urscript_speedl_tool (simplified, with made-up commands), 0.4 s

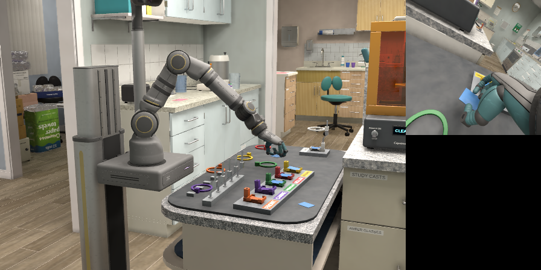R 281 421 1677, 20 96 20, 72 -1 -69, 16, tips 14 18 91, 14 57 92, 5 37 61. Base. Camera 481, 0 19 98, 100 1 0

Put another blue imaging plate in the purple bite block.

speedl(in_tool([-0.149, 0.103, -0.072, -0.19, 0.00, 0.73]), a=5)
rq_move(208)
set_thumb([0.000, 0.000, 0.000])
set_index([0.000, 0.000, 0.000])
set_middle([0.000, 0.000, -0.003])
set_base([0.000, 0.000, 0.000])
